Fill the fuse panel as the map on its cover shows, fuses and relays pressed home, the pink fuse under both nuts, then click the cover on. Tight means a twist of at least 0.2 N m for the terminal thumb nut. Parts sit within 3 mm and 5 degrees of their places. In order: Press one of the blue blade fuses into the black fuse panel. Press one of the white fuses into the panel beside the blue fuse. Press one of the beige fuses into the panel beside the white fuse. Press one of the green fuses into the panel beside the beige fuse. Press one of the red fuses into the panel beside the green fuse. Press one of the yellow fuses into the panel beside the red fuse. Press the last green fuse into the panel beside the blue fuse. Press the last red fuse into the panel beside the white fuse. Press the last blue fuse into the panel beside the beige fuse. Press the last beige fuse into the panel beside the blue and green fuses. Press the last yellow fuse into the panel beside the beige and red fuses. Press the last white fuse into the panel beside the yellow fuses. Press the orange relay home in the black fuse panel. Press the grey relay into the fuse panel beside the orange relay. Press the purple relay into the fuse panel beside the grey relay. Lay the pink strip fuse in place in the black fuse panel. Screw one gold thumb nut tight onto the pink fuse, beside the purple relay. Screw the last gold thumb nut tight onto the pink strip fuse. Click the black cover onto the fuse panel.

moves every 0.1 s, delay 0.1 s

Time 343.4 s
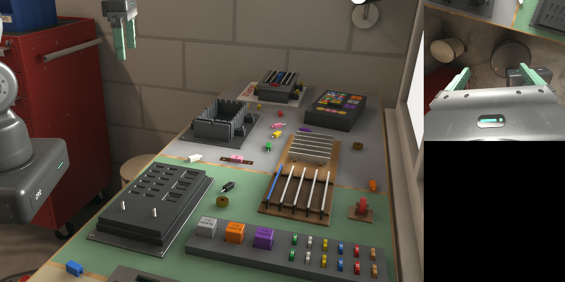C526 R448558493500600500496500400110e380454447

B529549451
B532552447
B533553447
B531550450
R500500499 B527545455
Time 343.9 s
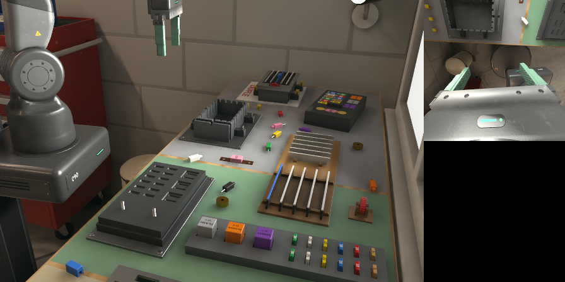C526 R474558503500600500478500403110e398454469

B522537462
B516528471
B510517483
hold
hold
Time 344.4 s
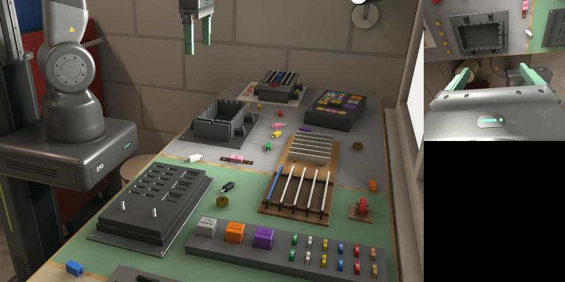C526 R490558506500600500467500406110e412454482

hold
hold
hold
hold
hold
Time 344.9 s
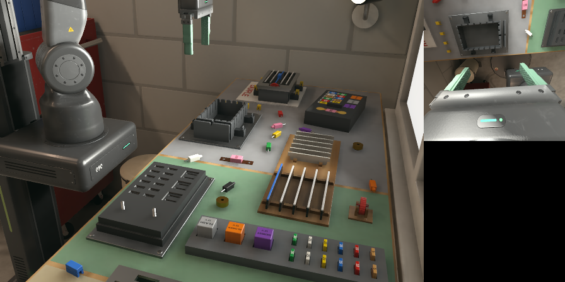C526 R489558505500600500467500405110e412454482

R504502490500503500460
R509506480500507500460
R516510468500511500460
R521512459500514500500
R524514451500516500500
R526516447499518499460
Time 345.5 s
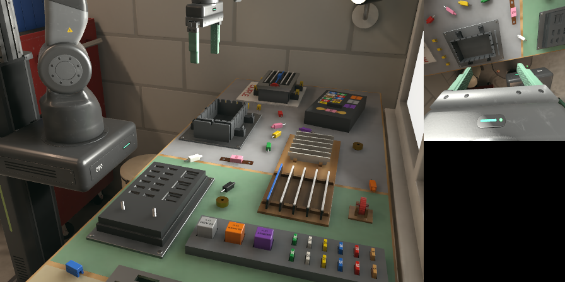C526 R497563490499600501451500413078e421454484

R526517445499519499460
R527516445499519500462
R527516445499519500500
R527516445499519499500
R527516445499519499500
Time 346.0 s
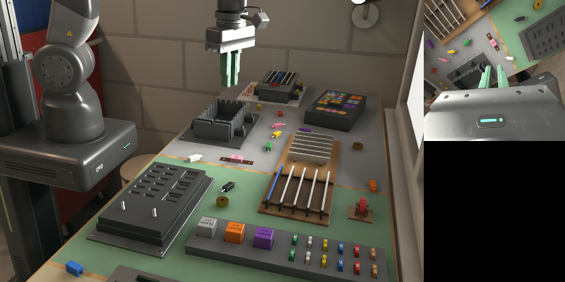C526 R510571464499600501426500433013e438457481

R527516445499518500500
R527516445499519500500
R527516445499519499500
R527516445499519499500
R526516445500519500500
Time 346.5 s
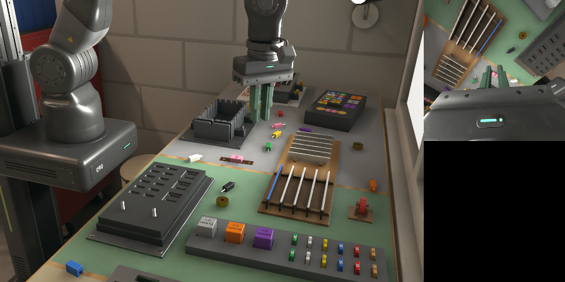C526 R524580434500600500407500463013e459466468

R526516446500519500500
R527516446499519499500
R527516446499519499500
R526516446499519500500
R526517447499523500500
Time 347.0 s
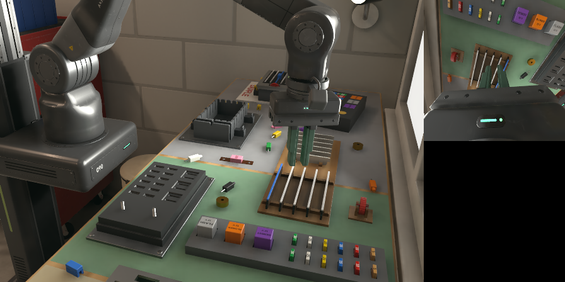C526 R539589404500600501400500498013e476482451

R525519449499525499500
R522522456499517499500
R517524467
R509522482
R503517494
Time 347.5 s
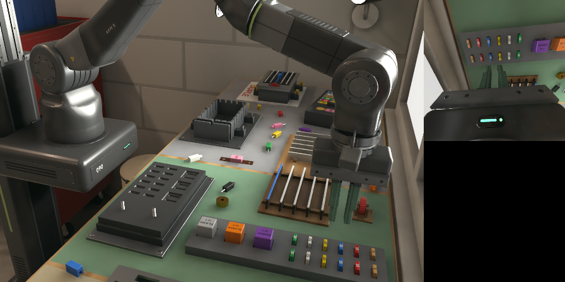C526 R551601379499600500404499529013e489503435

R500508500
hold
hold
R500499501
R500500501
R499506500
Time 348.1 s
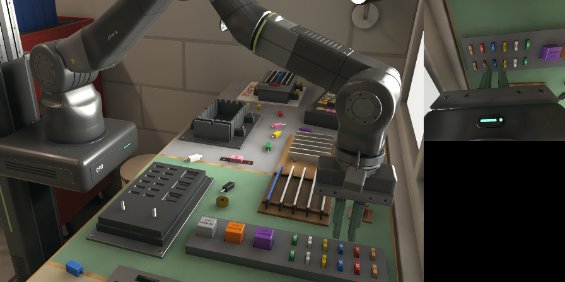C526 R552606377500600500404500529013e490507433

R498511499
R498512498
R499509499500501499500
R499505500
R499502501500500500487
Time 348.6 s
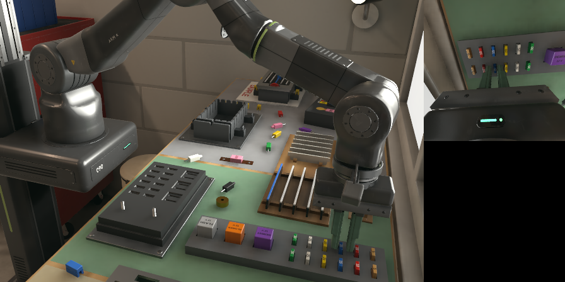C526 R552611376500600500405500530013e491509432

hold
hold
hold
hold
hold
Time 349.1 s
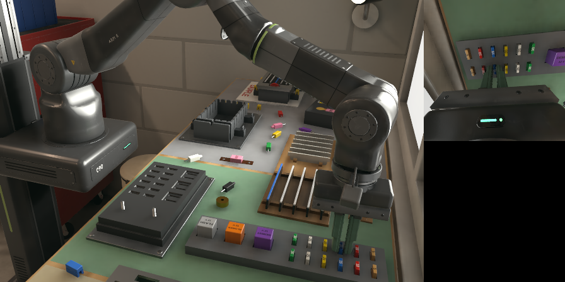C526 R552612376500600500404500529004e491510432

R500497501
R499488501
R497477502
R487467510
R476464520500497500500
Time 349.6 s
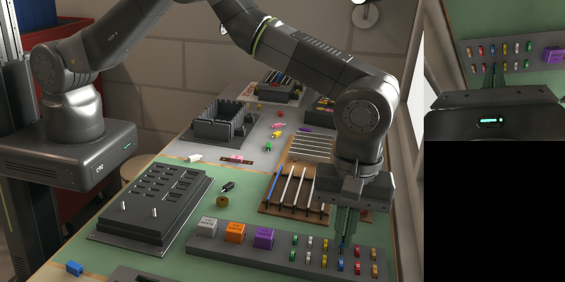C526 R551605377500600500404500529004e488503434

R463472530500483500500
R454485536500469501500
R450494539501466501500
R448498540501469500500
R447499541500471500500
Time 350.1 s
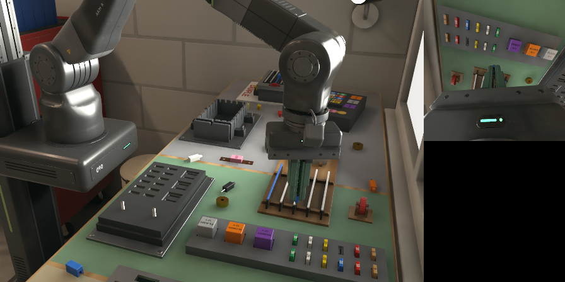C526 R529595394500600500401500487004e472480446

R447499541500472501500
R447499541500472501500
R447500541500472501500
R447499541500472501500
R448499541501471500500
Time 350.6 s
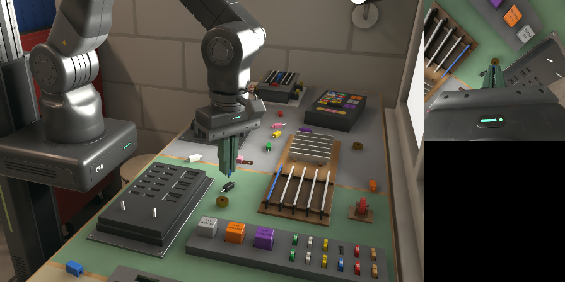C526 R503595414500600500418500442004e457468457

R448500540501467500500
R450502539500464501500
R455506535500474501500
R463511529500487500500
R477515517500495500500
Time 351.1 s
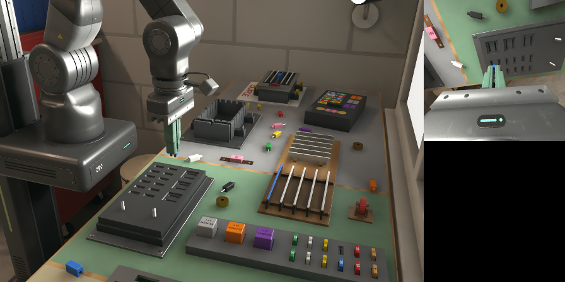C526 R476596435500600500462500407004e441459468

R491516507
R498510502
R500503500
hold
hold
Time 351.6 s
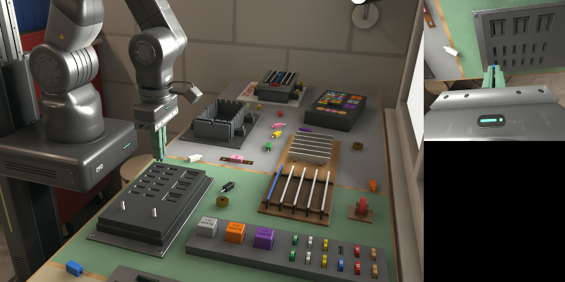C526 R470602440500600500466500406004e443460468

R499500498
R499500497
R499503498
R500507499
R500508500
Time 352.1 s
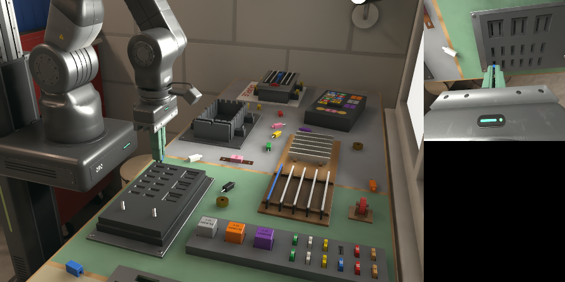C526 R470603439500600500466500406004e445461467

R500509500
R499513501
R500516500
R499515500
hold
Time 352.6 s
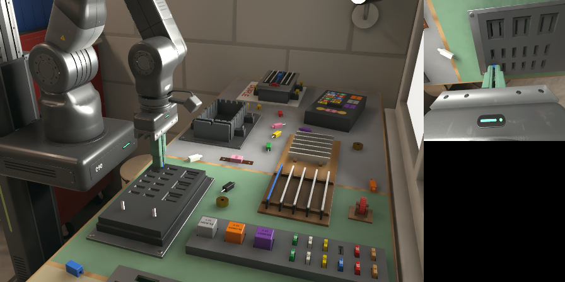C526 R470607439500600500466500406004e450462465

R499506501
R499500501
R499499501
R499498501
hold
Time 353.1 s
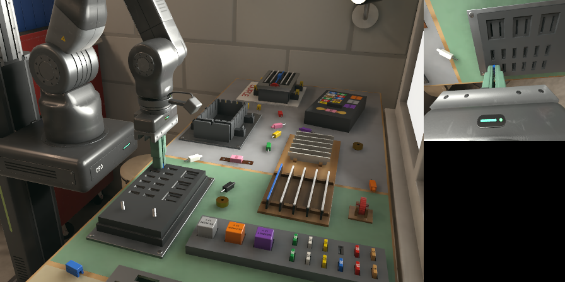C526 R470607439500600500466500406004e449462465

hold
R499500500500500500500
hold
hold
hold
R499500501500500500510
R499500501500500500509
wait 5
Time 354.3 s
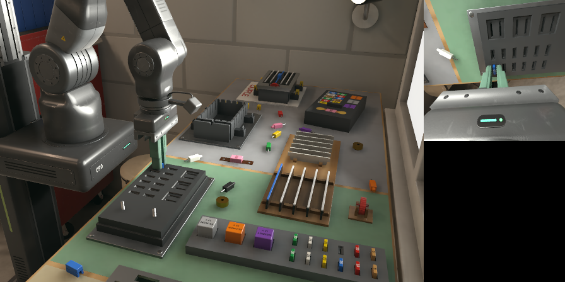C526 R470608439500600500466500406013e449462465

R500499500
R500495500
R500484500
R505477495501502500500
R519480483501507500500
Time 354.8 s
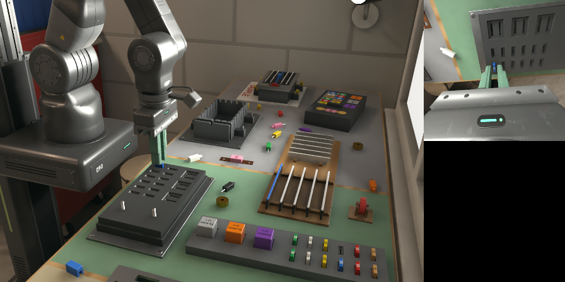C526 R470603438500600500466500406013e446461466

R533487472500515501500
R540493467500525501500
R542497466500531500500
R541499465500531500500
R541499465499528500500
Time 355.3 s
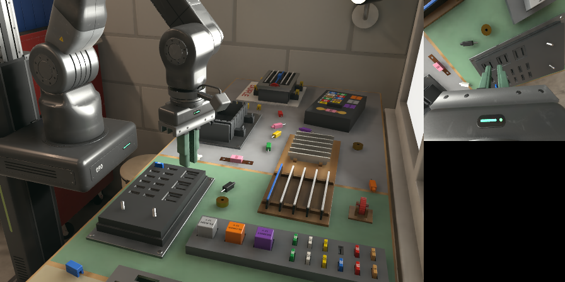C526 R489598423500600501432500427013e450463461

R541499466499526499500
R542500466500526499500
R541500465500526500500
R541500465499526500500
R541499466499527499500
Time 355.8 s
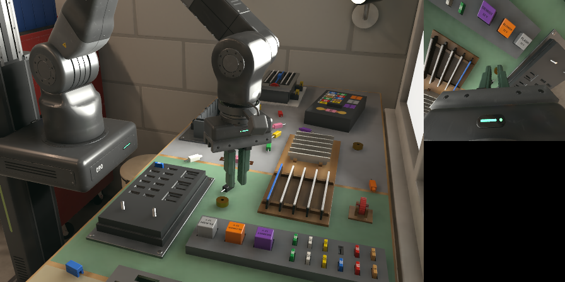C526 R512598403499600501405500469013e464473450

R541500467500530499500
R540501467500536500500
R538505468499534500500
R535510471499521499500
R528515477
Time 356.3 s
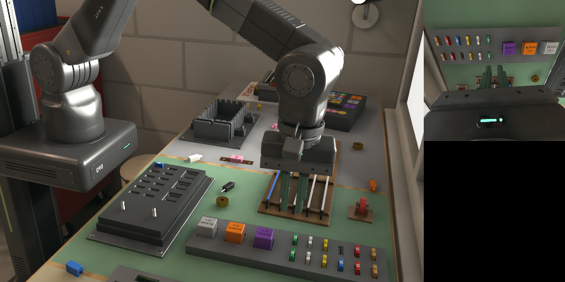C526 R534600385500600500404499526013e477488440

R515517487
R505515496
hold
R499501501500500500500
hold
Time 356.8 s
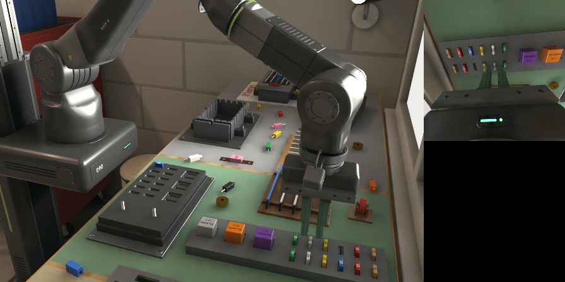C526 R540607380500600500404500529013e484498434

hold
hold
hold
R499499502
R499498502
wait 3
